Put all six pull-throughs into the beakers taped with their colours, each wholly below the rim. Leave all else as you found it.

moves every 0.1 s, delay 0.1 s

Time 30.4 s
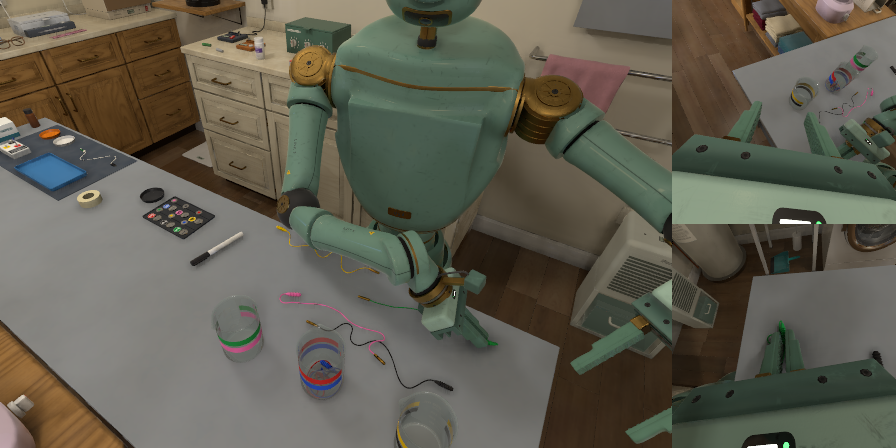C541 R563647344569568476467500406006e479625409 L567596294427564478471500596060e639595360

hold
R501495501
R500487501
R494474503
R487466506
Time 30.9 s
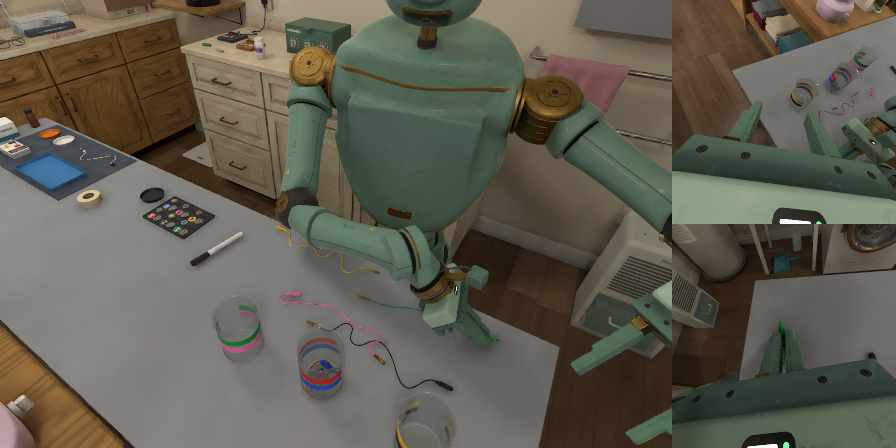C541 R563643344569569476467500406007e478624408 L567596293427564478471500596060e639596360

R478463510
R470462514500501500500
R466462516501503499500e470492503
R466462517501505499500e472491504
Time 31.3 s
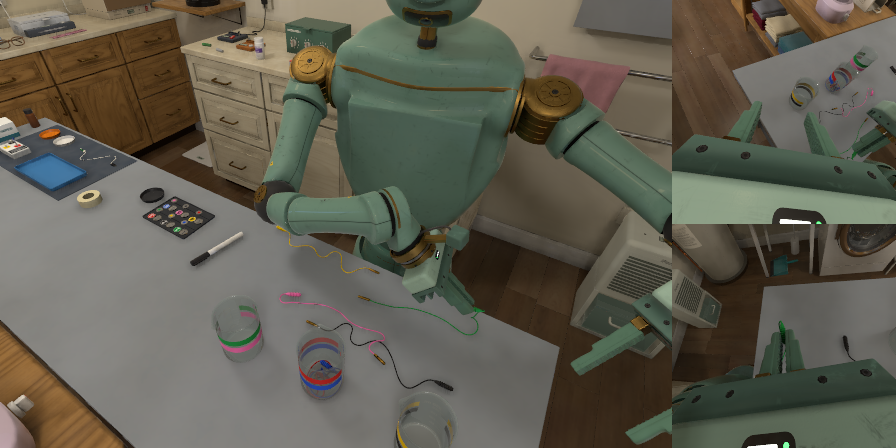C541 R552627349568569474465499406007e468619406 L567596293427564478471500596060e639596360

R467462517500506500500e472488504
R467462517500506501500
R466463517501507500500
R466462517501507500500
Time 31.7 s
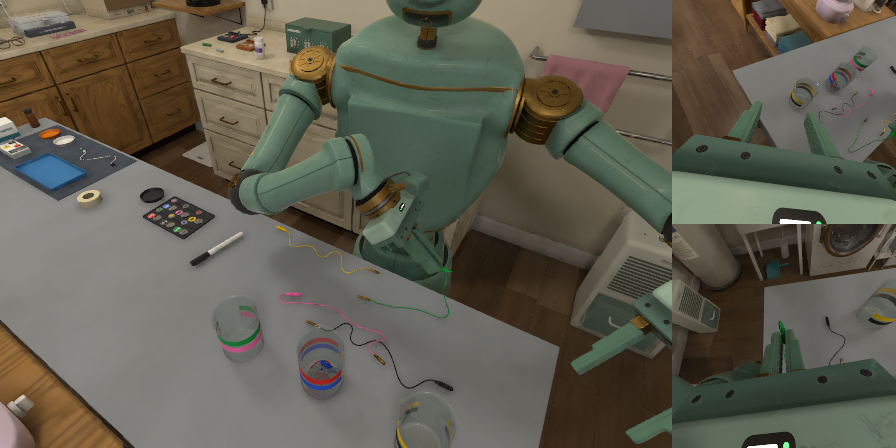C541 R537610356565569468457499410007e455614408 L567596293427564478471500596060e639596360

R467462517502507500500
R467462517502508499500
R467462517502509499500e479481506
R468462517503509499500
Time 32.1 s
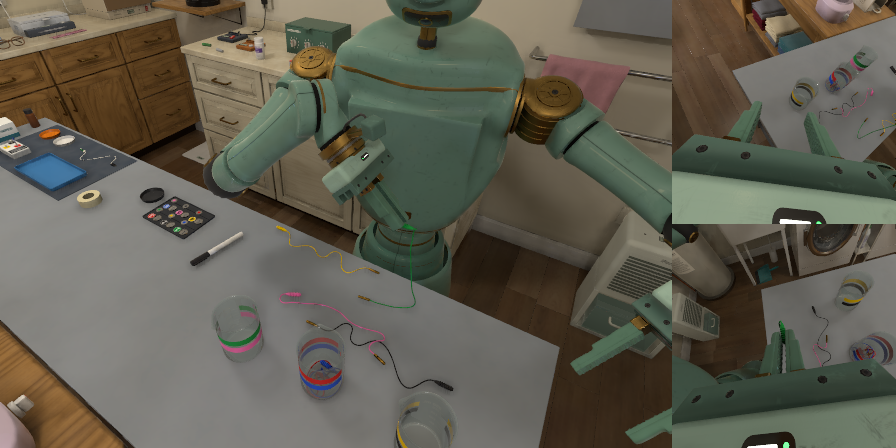C541 R522594363562569462446502416007e444605410 L567596293427564478471500596060e639596360

R473462515503509498500
R478462513503510498500
R485462510503510498500
R490462506503510498500
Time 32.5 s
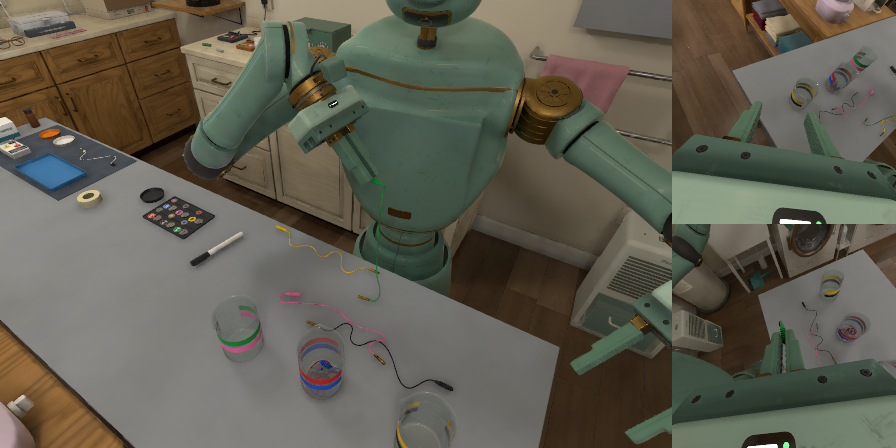C541 R511578368557569456434507425007e437595412 L567596293427564478471500596060e639596360

R490461500503510498500e501468493
R487460496503510498500e501467495
R484461494503510498500e499466499
R481462492503510498500e498468502
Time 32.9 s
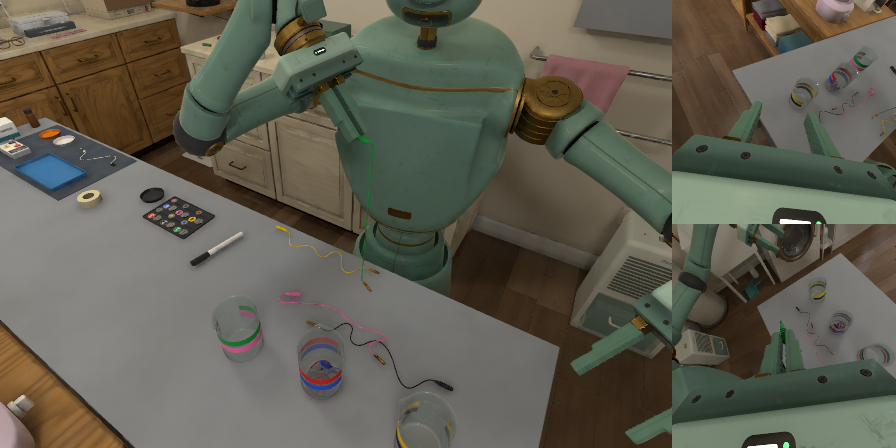C541 R506561368552570451424512437007e436581410 L567596293427564478471500596060e639596360

R478464490502510498500
R475466489502510498500
R470469487502510498500
R467472485502510498500
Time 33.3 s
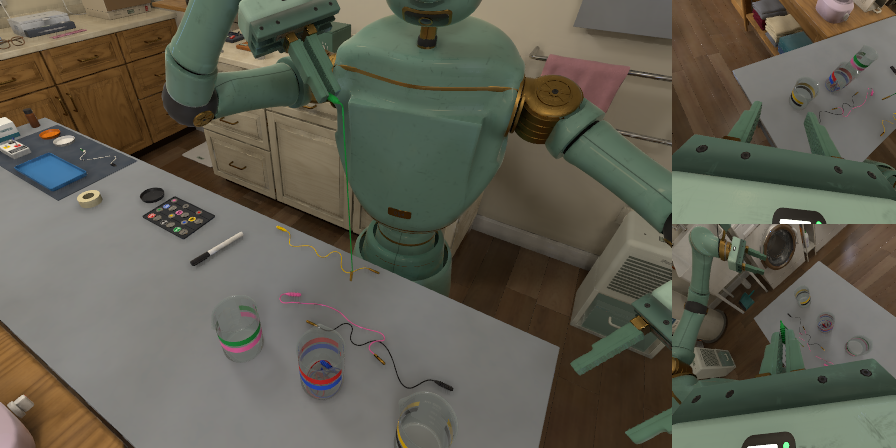C541 R495545363546571446415517450007e435567412 L567596293427564478471500596060e639595360

R464477483502510498500
R462483482501510498500
R462491482501510497500
R465497483502510497500
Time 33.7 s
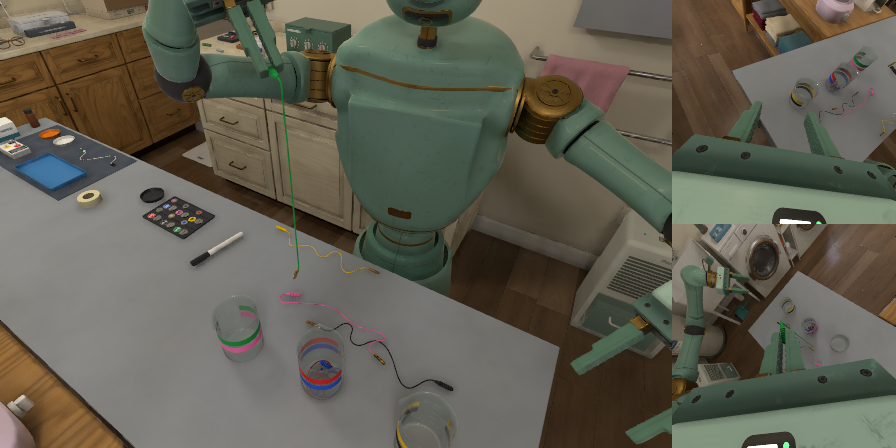C541 R479536355541571442410522463007e432558417 L567596293427564478471500596060e639595360

R469500485502509498500
R473500488501508498500e498500502
R477499489501507498500
R480500490501506498500
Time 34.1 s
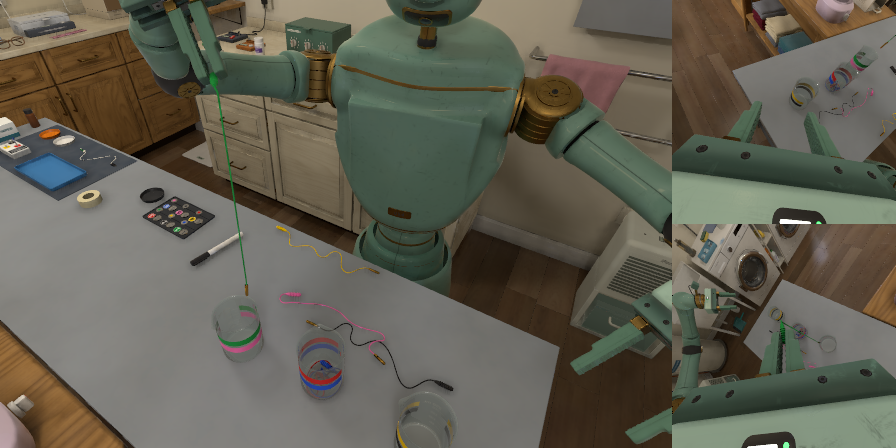C541 R465536348536571439407527476007e430556419 L567596293427564478471500596060e639595360

R483500492501505499500
R485499494
R492499497500501500500
hold
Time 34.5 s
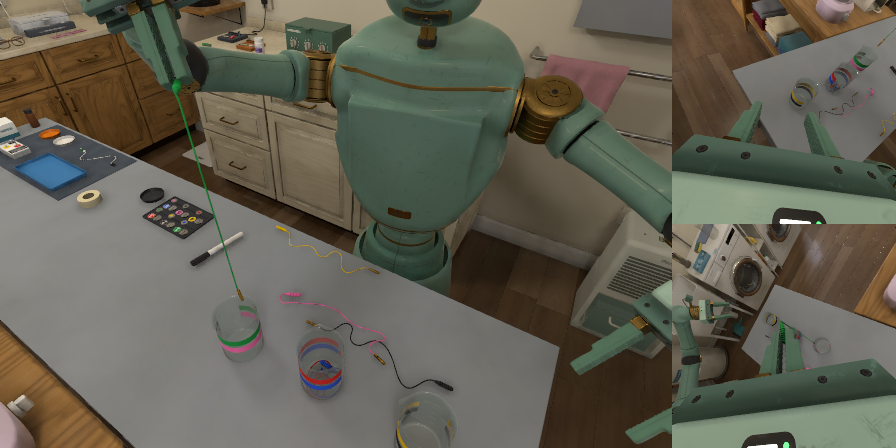C541 R458536344534571438406529482007e431555419 L567596293427564478471500596060e639595360

hold
R500499501
hold
hold
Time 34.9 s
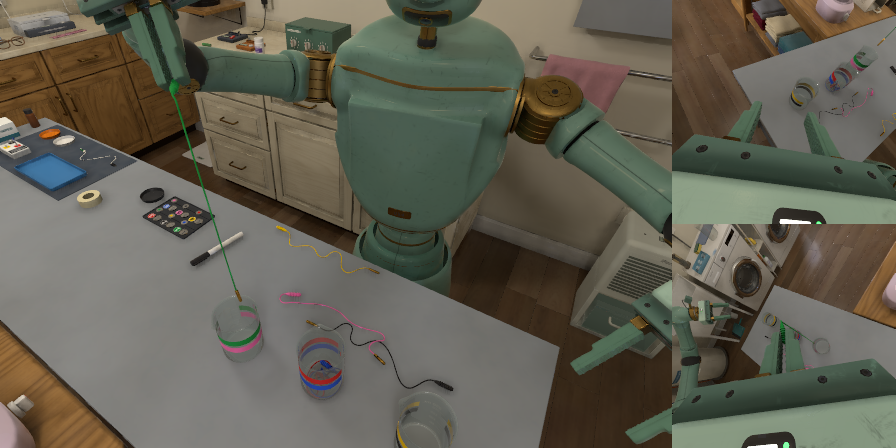C541 R458536344533571438406529482007e430555419 L567596293427564478471500596060e639595360

hold
hold
hold
hold
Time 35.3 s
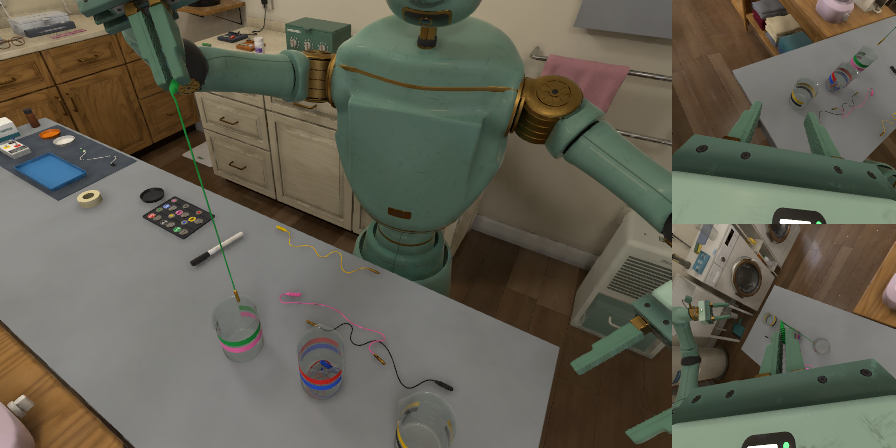C541 R458536344533571438406529482007e430555419 L567596293427564478471500596060e639595360

hold
hold
R500510500500499501500
R500522500501498503500
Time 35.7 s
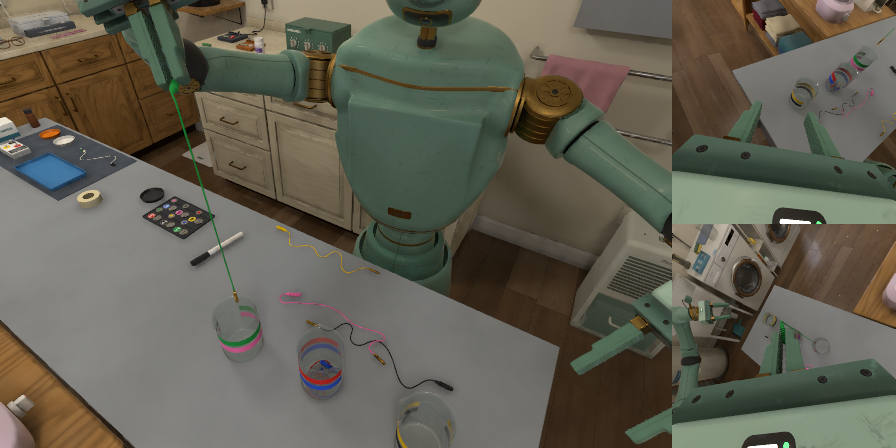C541 R458536344533571438406528482007e430555419 L567596293427564478471500596060e639595360

R499531500501497504500
R499535501501496505500
R500542500502496505500e492529503
R500549499502495506500e494533501
